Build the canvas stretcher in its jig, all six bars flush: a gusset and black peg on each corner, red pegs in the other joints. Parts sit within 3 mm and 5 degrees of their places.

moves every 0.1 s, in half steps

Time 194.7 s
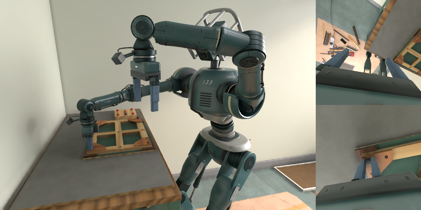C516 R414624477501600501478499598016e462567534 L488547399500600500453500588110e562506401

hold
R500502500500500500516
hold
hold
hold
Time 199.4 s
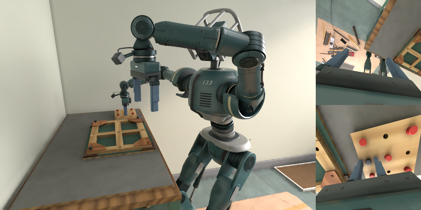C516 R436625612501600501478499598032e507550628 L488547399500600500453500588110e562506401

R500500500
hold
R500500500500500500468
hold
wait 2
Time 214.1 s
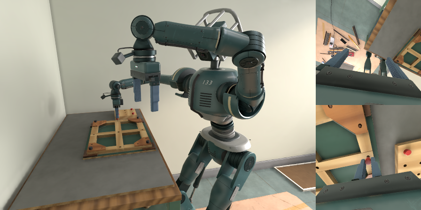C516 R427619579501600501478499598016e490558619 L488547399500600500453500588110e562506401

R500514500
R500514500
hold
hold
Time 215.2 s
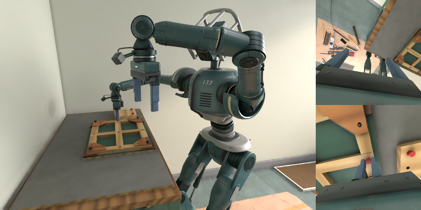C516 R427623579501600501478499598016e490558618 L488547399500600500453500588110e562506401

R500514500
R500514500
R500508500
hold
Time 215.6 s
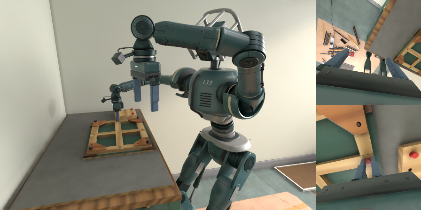C516 R427625579500600501478499598016e490559618 L488547399500600500453500588110e562506401

hold
R500502500500500500516
hold
hold
hold
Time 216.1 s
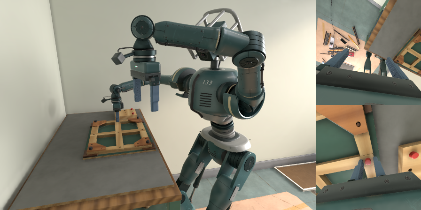C516 R427625579500600501478499598033e490559618 L488547399500600500453500588110e562506401

hold
hold
R500492500
R500478500
R496470512
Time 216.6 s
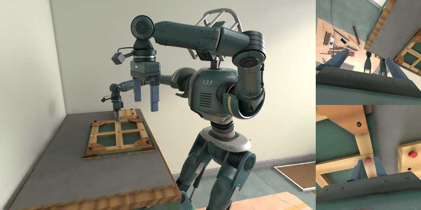C516 R427623579500600501478499598032e490558618 L488547399500600500453500588110e562506401

R494470530
R489474557
R484478581
R481484596
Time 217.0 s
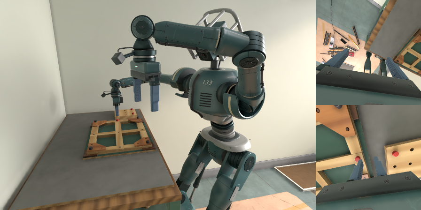C516 R425617590500600501478500598032e493556621 L488547399500600500453500588110e562506401

R481490600
R480494602
R480498602
R480502602
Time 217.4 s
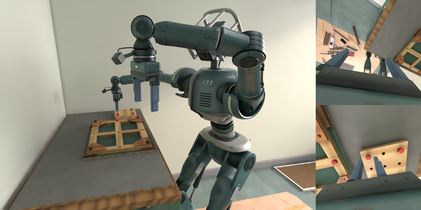C516 R421616612501600500478500598032e495555622 L488547399500600500453500588110e562506401

R480506602
R481508591
R485508575
R489508553
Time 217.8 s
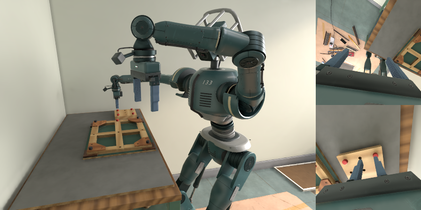C516 R418617630501600500478500598032e491557619 L488547399500600500453500588110e562506401

R494504530
R496502513
R498500504
hold
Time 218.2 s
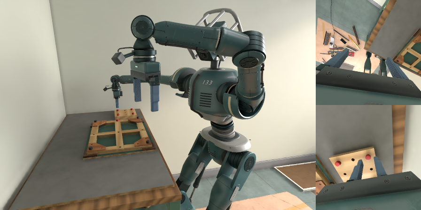C516 R417618636501600500478500598032e489558618 L488547399500600500453500588110e562506401

hold
hold
hold
R500512500
R500524500
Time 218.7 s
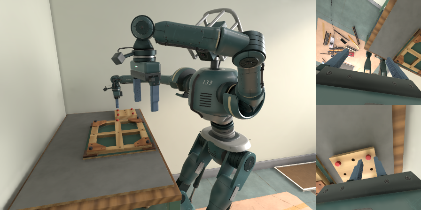C516 R417618636501600501478499598032e489558618 L488547399500600500453500588110e562506401

R501526498
R501522498
R500520500
R500520500
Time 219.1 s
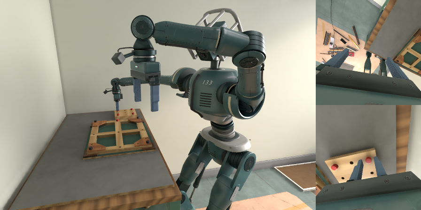C516 R417624636501600501478499598032e489560618 L488547399500600500453500588110e562506401

R500512500
R500504500
hold
hold
R500500500500500500468
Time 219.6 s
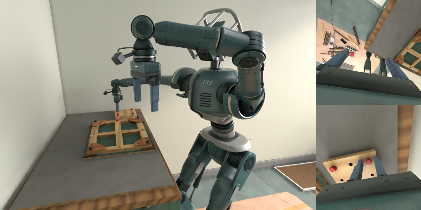C516 R417625636501600501478499598032e489560617 L488547399500600500453500588110e562506401

hold
hold
hold
hold
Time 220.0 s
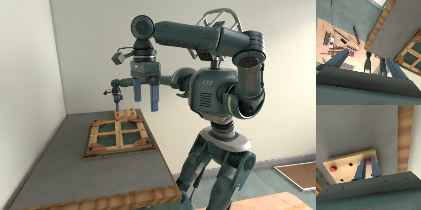C516 R417625636501600501478499598016e489560617 L488547399500600500453500588110e562506401

hold
R500494500
R500486500
R500478500
R500474500
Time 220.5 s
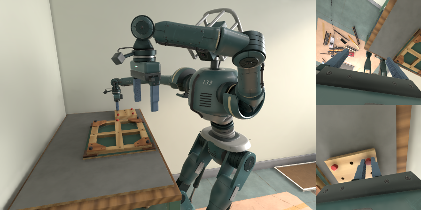C516 R417623636501600501478499598016e489559618 L488547399500600500453500588110e562506401

R500470496
R499464488
R496464469
R493470447
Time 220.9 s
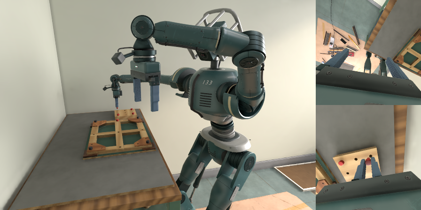C516 R417616634500600501478499598016e490558618 L488547399500600500453500588110e562506401

R491478424
R489484405
R488490394
R488492391
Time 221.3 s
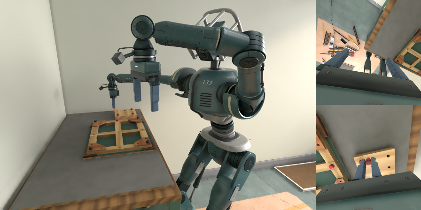C516 R414612613500600501478499598016e489558618 L488547399500600500453500588110e562506401

R488492391
R487492393
R487496393
R488498391
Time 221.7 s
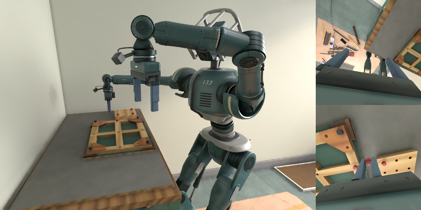C516 R411610590501600501478499598016e482561612 L488547399500600500453500588110e562506401

R488498391
R488500391e459508453
R487504393
R487504393
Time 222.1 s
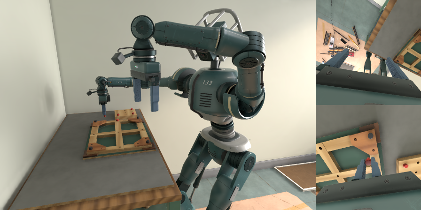C516 R408611566501600501478499598016e473563601 L488547399500600500453500588110e562506401

R488506394
R488508394
R487512393
R487514393
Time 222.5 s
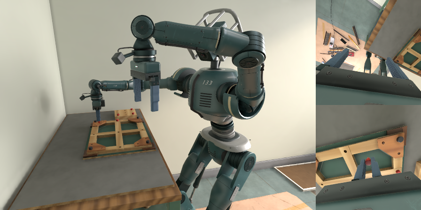C516 R406612545501600501478499598016e465566586 L488547399500600500453500588110e562506401

R488516402
R491514419
R493510447
R496506471
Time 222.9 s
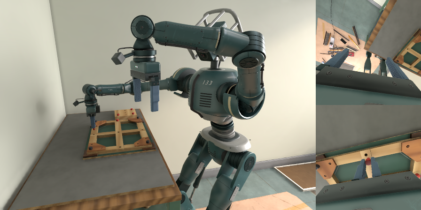C516 R404615526501600501478499598016e461567572 L488547399500600500453500588110e562506401

R498504490
hold
hold
R500500500
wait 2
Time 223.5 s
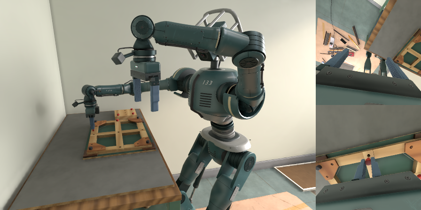C516 R403616523501600501478499598016e460567571 L488547399500600500453500588110e562506401

R499514502
R499526502
R499526502
R500518500
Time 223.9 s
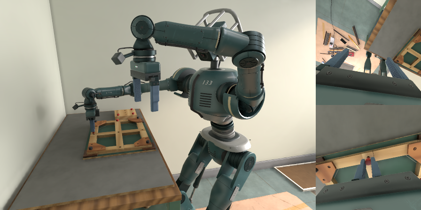C516 R403621524501600501478499598016e461569571 L488547399500600500453500588110e562506401

R500516500
R500514500
R500508500
hold
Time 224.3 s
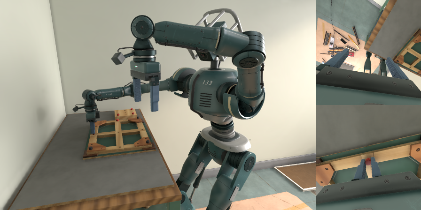C516 R403623524501600501478499598016e461570571 L488547399500600500453500588110e562506401

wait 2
R500502500
R500506500
R500512500
R500514500
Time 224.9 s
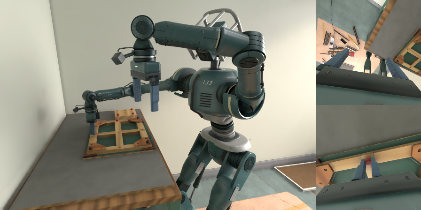C516 R403625524501600501478499598016e461570571 L488547399500600500453500588110e562506401

R500514500
hold
hold
hold
R500502500500500500516
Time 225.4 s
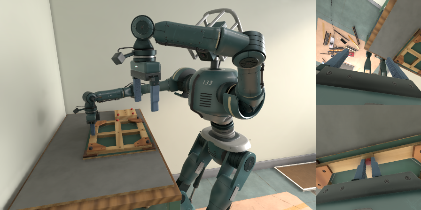C516 R403626524501600501478499598016e461571571 L488547399500600500453500588110e562506401

hold
hold
hold
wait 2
R500494500
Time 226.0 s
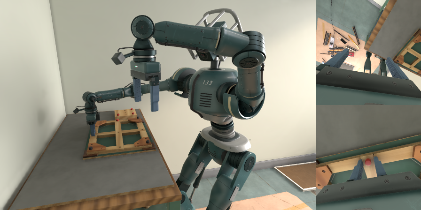C516 R403626524501600501478499598032e461571571 L488547399500600500453500588110e562506401

R500480500
R503468513
R508468533
R514474561
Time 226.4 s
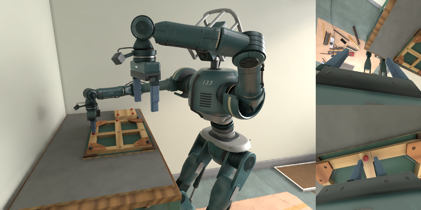C516 R404620527500600501478499598032e462569574 L488547399500600500453500588110e562506401

R520478586
R522482603
R523486610
R524490608
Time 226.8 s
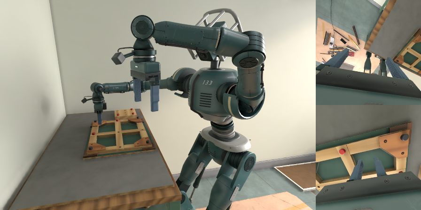C516 R409616548500600501478499598032e468567592 L488547399500600500453500588110e562506401

R527492607
R526496609
R526500609
R524502608
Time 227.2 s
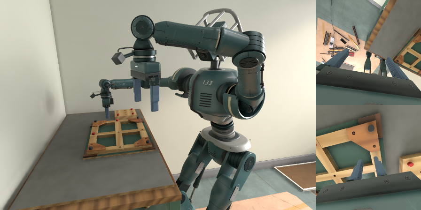C516 R414615572500600501478499598032e479563608 L488547399500600500453500588110e562506401

R524504608
R524508608
R526510609
R521510600
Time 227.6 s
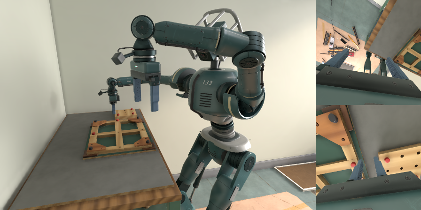C516 R420616595500600501478500598032e491558619 L488547399500600500453500588110e562506401

R517508582
R513506558
R509504531
R503502513
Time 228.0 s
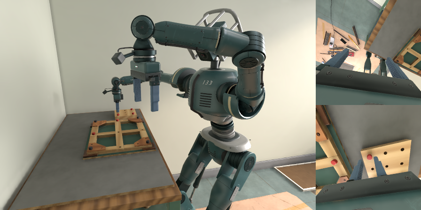C516 R423618609500600501478500598032e496555622 L488547399500600500453500588110e562506401

R500502504
hold
hold
hold
hold
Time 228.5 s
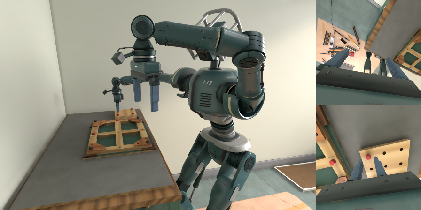C516 R423618609500600501478499598032e496555623 L488547399500600500453500588110e562506401

R500512500
R500522500
R500526500
R500522500
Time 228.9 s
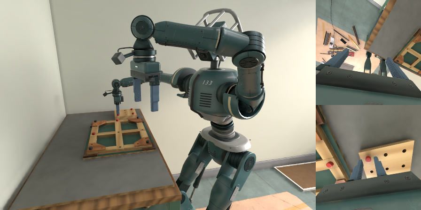C516 R423622609501600501478499598032e496556622 L488547399500600500453500588110e562506401

R500522500
R500520500
R500512500
hold
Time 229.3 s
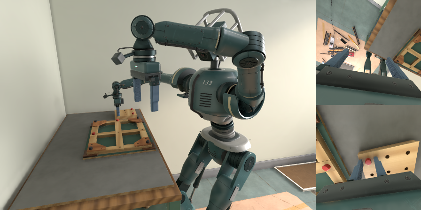C516 R423625609501600501478499598032e495556622 L488547399500600500453500588110e562506401

hold
R500500500500500500468
hold
hold
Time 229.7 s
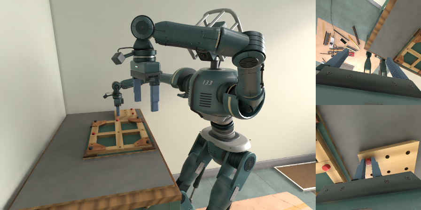C516 R423625609500600501478499598017e495556622 L488547399500600500453500588110e562506401

hold
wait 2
R500498500
R500490500
R500482500
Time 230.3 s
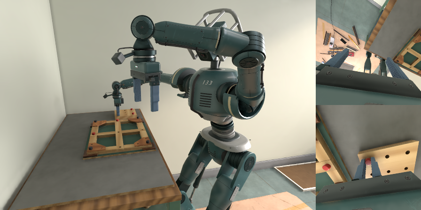C516 R423625609501600501478499598016e495556622 L488547399500600500453500588110e562506401

R500476500
R500472500
R502466492
R504462479
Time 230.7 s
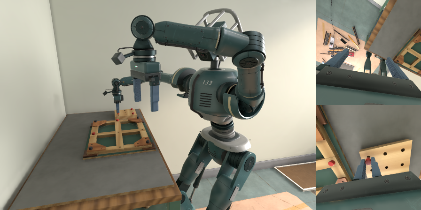C516 R423618609500600501478499598016e496555622 L488547399500600500453500588110e562506401

R507468459
R513474435
R517482412
R520486398
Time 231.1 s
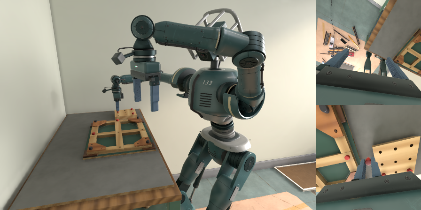C516 R425613595500600501478499598016e495555622 L488547399500600500453500588110e562506401

R522490393
R523494391
R522498390e462516474
R522502390e455516464
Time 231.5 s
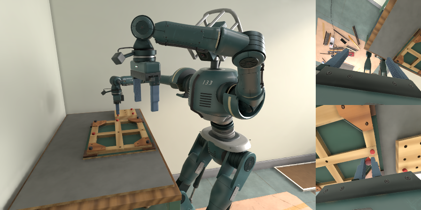C516 R430611572500600501478499598016e489559617 L488546399500600500453500588110e562506401

R522502390
R522508393
R521512392
R520516394
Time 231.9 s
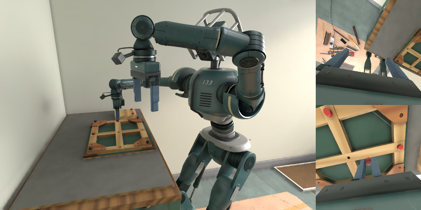C516 R434612551500600501478499598016e478564607 L488547399500600500453500588110e562506401

R518516411
R514514431
R509508460
R503504481
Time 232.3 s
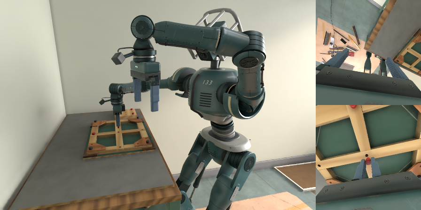C516 R438616532501600501478499598016e472568598 L488547399500600500453500588110e562506401

R500502496
hold
hold
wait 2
R501514498
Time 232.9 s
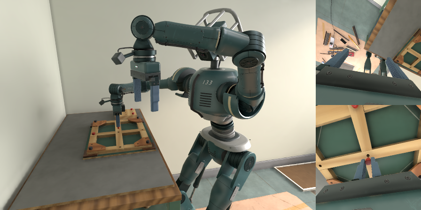C516 R438616532501600501478499598016e472568598 L488547399500600500453500588110e562506401

R501526498
R500524500
R500518500
R500516500
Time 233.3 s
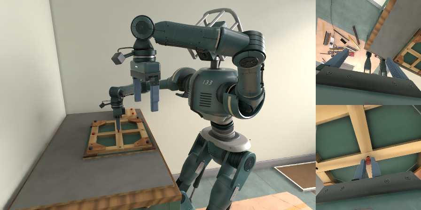C516 R438620531501600501478499598016e472570598 L488547399500600500453500588110e562506401

R500514500
R500508500
hold
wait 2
R498500499
